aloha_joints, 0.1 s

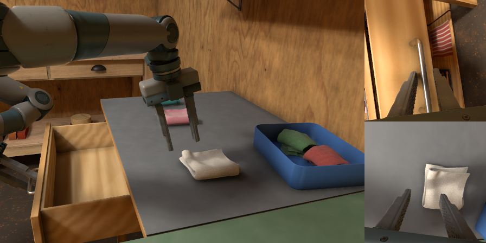R joints 102 33 -103 69 -87 76 -54, 801 -282 891, 24 0 -97, 97 0 24, 58. L joints 56 12 -120 136 -16 -113 20, 421 -28 686, 83 -25 -50, -52 0 -86, 32. Torso joints 566. Base. Camera 566 -939 1203, 31 88 -35, 95 -32 3
[0.982, 0.206, -2.094, 2.367, -0.287, -1.974, 0.355, 0.25, 1.779, 0.576, -1.795, 1.205, -1.514, 1.332, -0.942, 0.45, 0.566, 0.000, 0.000, 0.000]

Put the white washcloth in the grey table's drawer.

[0.970, 0.206, -2.091, 2.387, -0.297, -1.984, 0.342, 0.25, 1.778, 0.577, -1.795, 1.206, -1.514, 1.331, -0.941, 0.45, 0.567, 0.000, 0.000, 0.000]
